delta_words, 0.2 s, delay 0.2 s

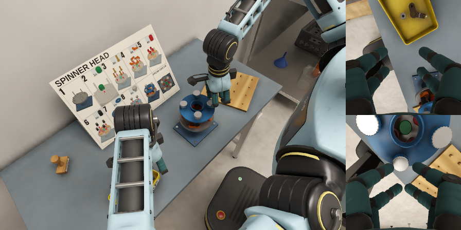R 120 571 451, 8 100 1, -16 0 99, 27, tips 17 -22 130, 19 21 130, -19 9 125, -19 -9 126. L -90 564 223, 0 100 0, -50 0 86, 46, tips 19 31 131, 19 -31 131, -19 -32 131, -19 31 131. Base. Camera 739, -4 82 56, 100 5 0

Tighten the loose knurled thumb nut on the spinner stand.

R right 27 up 17 away 80 cw 10 tipleft 1 open 4t501498501i500502501m500512505r500487505 L right 0 close 1t500500500i500500500m500500500r500500500 B500500500
